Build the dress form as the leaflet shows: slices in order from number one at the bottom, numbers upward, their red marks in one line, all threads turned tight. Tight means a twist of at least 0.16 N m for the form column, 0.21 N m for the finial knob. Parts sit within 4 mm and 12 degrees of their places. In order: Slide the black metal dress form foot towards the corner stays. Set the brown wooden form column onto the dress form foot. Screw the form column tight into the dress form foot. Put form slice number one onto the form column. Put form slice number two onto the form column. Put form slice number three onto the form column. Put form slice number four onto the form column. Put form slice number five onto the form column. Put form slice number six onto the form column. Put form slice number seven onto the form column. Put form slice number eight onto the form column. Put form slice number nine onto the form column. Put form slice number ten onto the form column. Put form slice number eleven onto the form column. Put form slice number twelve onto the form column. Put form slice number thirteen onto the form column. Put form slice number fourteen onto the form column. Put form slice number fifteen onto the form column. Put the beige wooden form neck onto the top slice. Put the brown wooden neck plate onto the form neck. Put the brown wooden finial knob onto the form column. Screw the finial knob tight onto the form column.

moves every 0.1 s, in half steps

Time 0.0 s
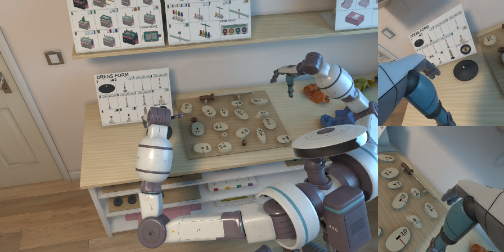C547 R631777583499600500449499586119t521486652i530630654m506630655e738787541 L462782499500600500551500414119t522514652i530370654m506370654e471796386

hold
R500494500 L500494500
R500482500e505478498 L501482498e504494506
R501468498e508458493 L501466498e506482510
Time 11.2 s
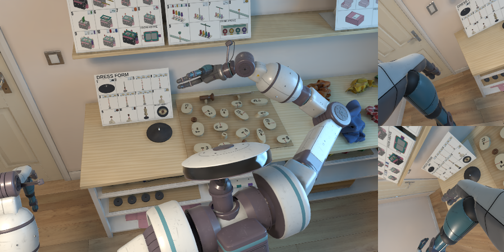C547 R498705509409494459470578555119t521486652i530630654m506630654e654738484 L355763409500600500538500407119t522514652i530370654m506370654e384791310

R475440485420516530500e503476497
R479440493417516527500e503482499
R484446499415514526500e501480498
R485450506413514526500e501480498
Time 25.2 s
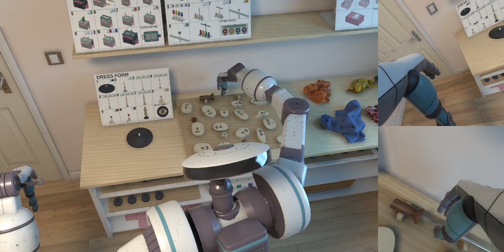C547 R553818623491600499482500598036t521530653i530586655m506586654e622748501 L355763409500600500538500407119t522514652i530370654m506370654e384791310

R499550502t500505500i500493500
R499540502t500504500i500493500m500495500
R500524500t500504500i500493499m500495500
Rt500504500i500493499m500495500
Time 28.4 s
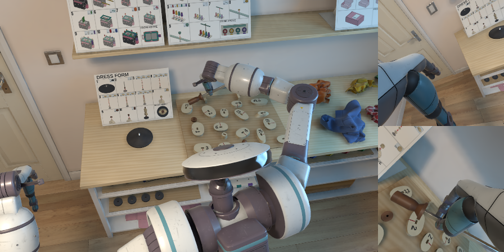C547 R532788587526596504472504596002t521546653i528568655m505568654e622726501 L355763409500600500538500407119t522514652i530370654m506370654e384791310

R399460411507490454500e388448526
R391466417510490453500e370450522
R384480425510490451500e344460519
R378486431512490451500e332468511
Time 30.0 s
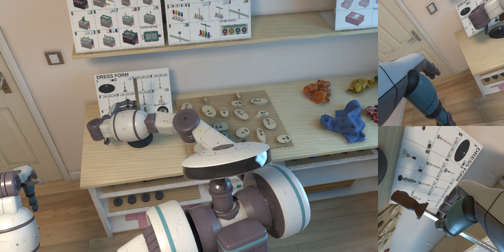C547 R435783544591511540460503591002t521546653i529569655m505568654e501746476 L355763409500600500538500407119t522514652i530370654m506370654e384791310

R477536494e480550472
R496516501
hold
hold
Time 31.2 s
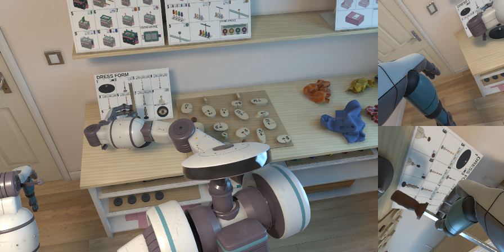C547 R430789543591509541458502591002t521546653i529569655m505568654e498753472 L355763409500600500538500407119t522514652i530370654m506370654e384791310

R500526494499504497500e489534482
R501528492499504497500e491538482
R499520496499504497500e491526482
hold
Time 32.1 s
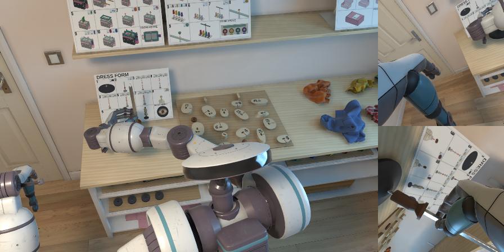C547 R431794541592508539461504592002t521546653i529568655m505568654e496759468 L355763409500600500538500407119t522514652i530370654m506370654e384791310

hold
R500502500503500499500
R501504503e497514495
R502506501e499518496
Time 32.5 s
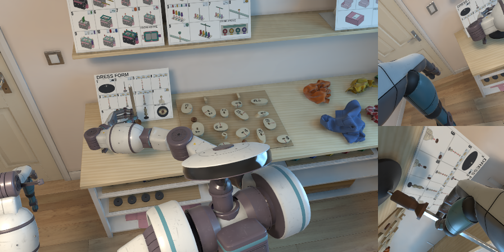C547 R430795542592507538461503592002t521546653i529568655m505568654e496761467 L355763409500600500538500407119t522514652i530370654m506370654e384791310

R500508500e501516496
R500508500e497514495
R500512500e497516495
R500512500e496516494
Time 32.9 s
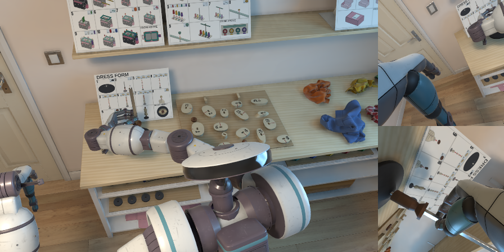C547 R430797542592507538461503592002t521546653i529568655m505568654e496764466 L355763409500600500538500407119t522514652i530370654m506370654e385791310

R500512500e497514495
R500504500500500500500
hold
hold
R497504497t502521492i500485494m501492496
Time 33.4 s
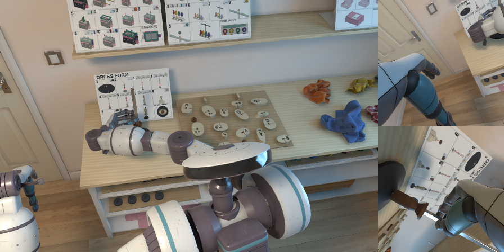C547 R431798542592507538462503592002t521546653i528569655m505569655e496765466 L355763409500600500538500407119t522514652i530370654m506370654e384791310

Rt500507498i500495498m500497499
Rt500499500i500501500m500501500
R497494497497500501500
R499462497488502511500t500499500
R501420503476502521500i500500499m500500499
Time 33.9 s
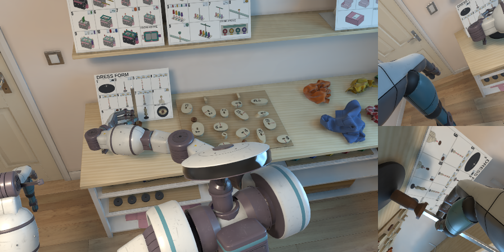C547 R430796542592511538462506592006t521545653i528571655m505571655e497764468 L355763409500600500538500407119t522514652i530370654m506370654e384791310

R507388504466502531500t500497499i500502499m500503499
R510382508463502536500t500493500i500507500m500508500e545408560
R511386510457504538500t501489500i501512500m500510500e542388552
R509396510452504543500t501492501i501509500m500508500e543384546
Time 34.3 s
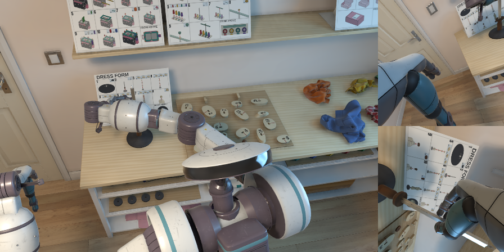C547 R432776543587537532459517590016t521540653i528576654m505576654e506745480 L355763409500600500538500407119t522514652i530370654m506370654e385791310

R508414509449504546500t500497500i501504500e548398539
R508428509448504548500i501500500e547412535
R509440510448506548500t500501500e553424531
R511446510448504548500i500499500e557434532
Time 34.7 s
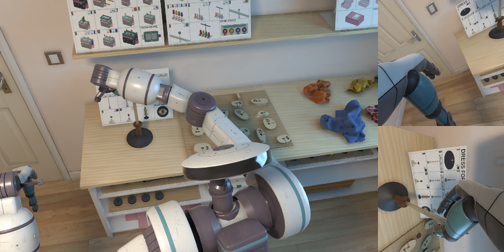C547 R432760543568573508451536579027t521534653i530582654m505582654e516726487 L355763409500600500538500407119t522514652i530370654m506370654e384791310

R511452512447504550500e561444531
R511458512448504548500e556458527
R509466511454504542500e545478522
R506476508463504534500
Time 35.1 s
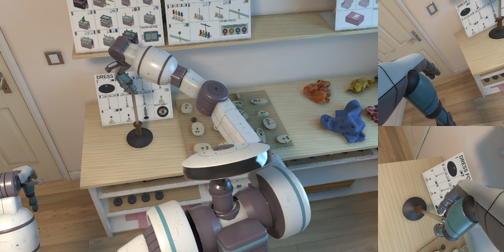C547 R433752544544588481441544567026t521535653i530581654m505582654e527717492 L355763409500600500538500407119t522514652i530370654m506370654e384791310

R503490505476504521500
R501496504
hold
hold
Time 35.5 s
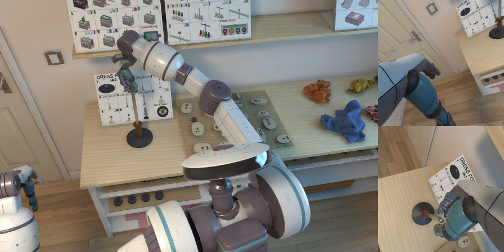C547 R433749544533589469436545562026t521535653i530581654m505582654e529718494 L355763409500600500538500407119t522514652i530370654m506370654e384791310

hold
Re506486500
Re511472499
Re511466499
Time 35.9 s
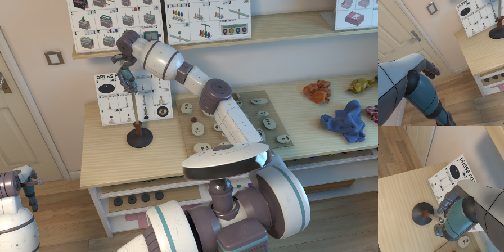C547 R433749544533589469436545562026t521535653i530581654m505582654e530716493 L355763409500600500538500407119t522514652i530370654m506370654e384791310

Re509462497 Le500498500
Re509448492
Re510452491
Re507464492
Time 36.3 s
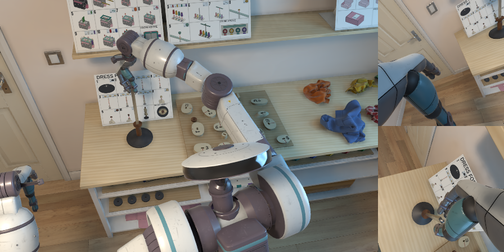C547 R433750544533589468436546562026t521535653i530581654m505582654e531708492 L355763409500600500538500407119t522514652i530370654m506370654e384791310

Re505466491
Re504466489
R500500500e503474491
R500496500e502482494
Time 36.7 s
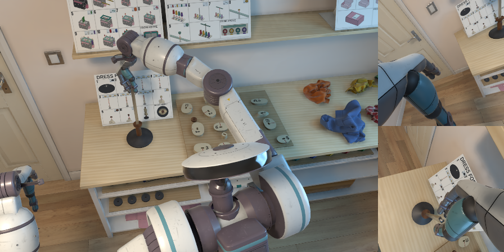C547 R433749544533589468436546562026t521535653i530581654m505582654e531701490 L355763409500600500538500407119t522514652i530370654m506370654e384791310

hold
hold
hold
R501500503500526500500
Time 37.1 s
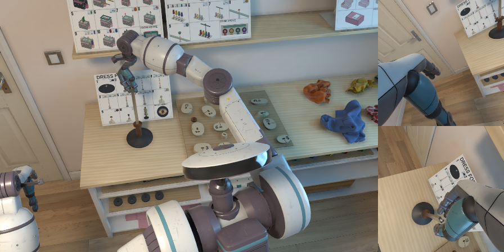C547 R433749544533589468436546562026t521535653i530581654m505582654e531701490 L355763409500600500538500407119t522514652i530370654m506370654e385791310

R505500504500552500500
R508500503502562501500
R509500503502564501500e521478501
R508498501500564500500e514476496
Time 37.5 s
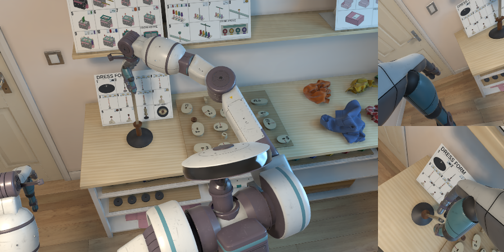C547 R434749544520589459462545581026t521535653i530581654m505582654e535698491 L355763409500600500538500407119t522514652i530370654m506370654e384791310

R507498498500560500500e511480498
R503500499500538500500
R500502500500514500500
hold
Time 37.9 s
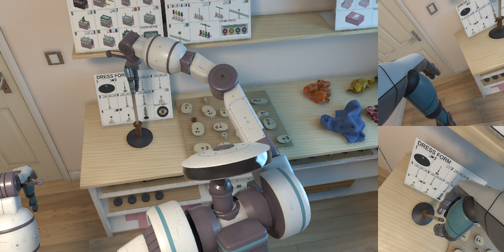C547 R434749544504589455492545589026t521535653i530581654m505582654e536695490 L355763409500600500538500407119t522514652i530370654m506370654e384791310

hold
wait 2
R502500501
R502498501
hold
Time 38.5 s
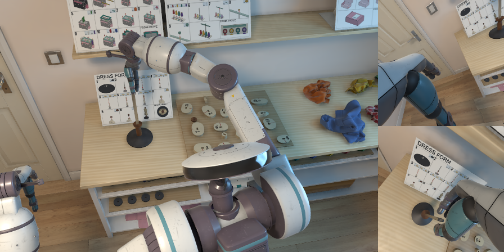C547 R434749544505589455491545589026t521535653i530581654m505582654e537695490 L355763409500600500538500407119t522514652i530370654m506370654e384791310

hold
hold
R500500500500496500500t500501500i500499500m500499500
R500500500500492500500t500504500i500496500m500495500
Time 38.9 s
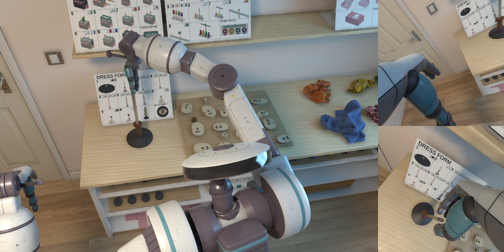C547 R435749544505589455490545589025t521535653i530581654m505581654e537695490 L355763409500600500538500407119t522514652i530370654m506370654e384791310

R500502500500496500500t500504500i500496500
R500502500500504500500t500504500i500495500m500495500
R500500500500510500500t500504500i500495500m500495500
R503498499500516500500t500504500i500495500m500495500
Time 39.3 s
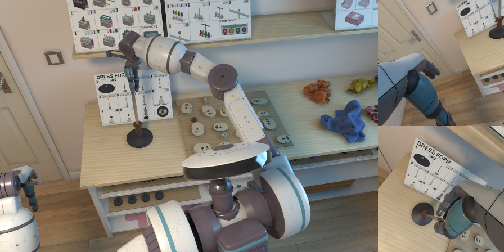C547 R434749544504589455493545589014t522540653i530574655m505574654e537695490 L355763409500600500538500407119t522514652i530370654m506370654e384791310

R504500499500532500500t500504500i500495500m500495500
R507500498500550500500t500504500i500495500m500495500e504482495
R508500496500574500500t500499500i500495500m500495500
R508500494500594500500i500500499m500495500
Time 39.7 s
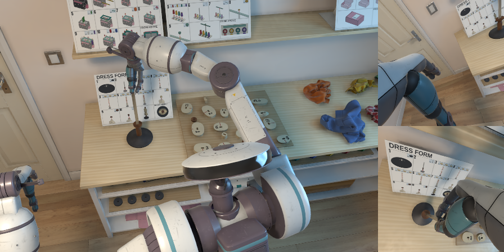C547 R435749543484589457531546584008t521541654i530571655m505568655e538692490 L355763409500600500538500407119t522514652i530370654m506370654e384791310

R509502492500604500500t501504499i500497499m501500500e496478488
R508500490501606498500t502511497i500494498m501499499e485478482
R504498487501608498500t503517495i500491497m500498498e479484482
R502500488499608497500t503517495i499490496m500497498e474496483
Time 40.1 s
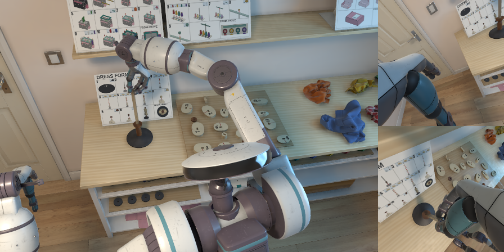C547 R435749542458589482581546538005t520543653i530571655m506566653e537688487 L355763409500600500538500407119t522514652i530370654m506370654e384791310

R499500489498606499500t503515496e469500485
R499500489498598499500i499489496e469502485
R500500494498564499500t504511497i500490497
Rt505513496i500489496
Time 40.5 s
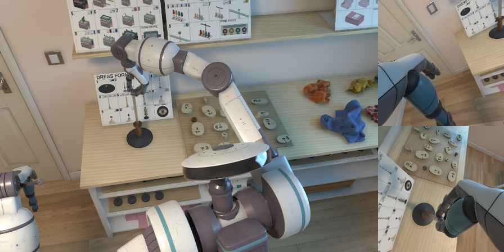C547 R434749541455589507588545488003t519544652i530571655m506564652e531688484 L355763409500600500538500407119t522514652i530370654m506370654e384791310

R502500501t504511497i499490497m500501500
Rt505513496i499489496m500500501
Rt504510497i499492497m500500501
R502500501499496502500t501503499i500497499m500499500
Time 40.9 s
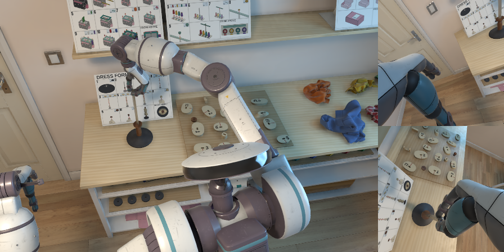C547 R435749541456590506589545488003t519544652i530570655m506565653e530688484 L355763409500600500538500407119t522514652i530370654m506370654e384791310

R502500501499490502500t500499500i500501500m500500499
R503500503499472502500m500501499
R503500505499452502500i500501500m500502500
R501500509499428502500t501500500i500502500m500502500e522498510
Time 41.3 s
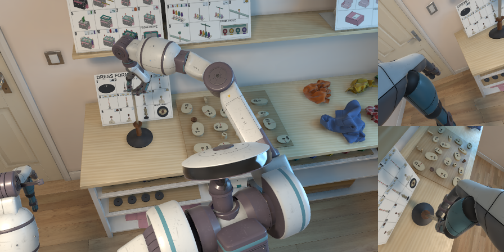C547 R435749542455589494589545510007t519542653i530572655m506566652e532689485 L355763409500600500538500407119t522514652i530370654m506370654e384791310

R501500511500408500500t500498500i500504500m500504500e521500511
R500500513500398500500t501493500i500508500m500510501e523504512
R496500511500396500500t502492500i500507500m500512502e521510513
R494500511501396503500t502495500e518512516
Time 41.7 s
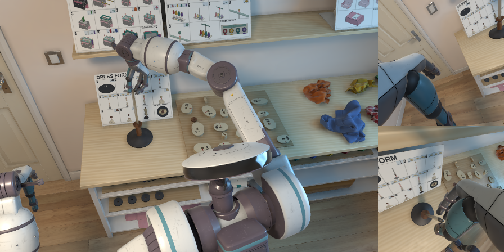C547 R435749543471589465560545566023t521535653i530579655m506577654e536690488 L355763409500600500538500407119t522514652i530370654m506370654e384791310

R492500510501396503500t501499500m500505501e515514513
R491502508499396502500t500502500e507520511
R490500505500396500500e497524509
R489500502501396503500e494522511
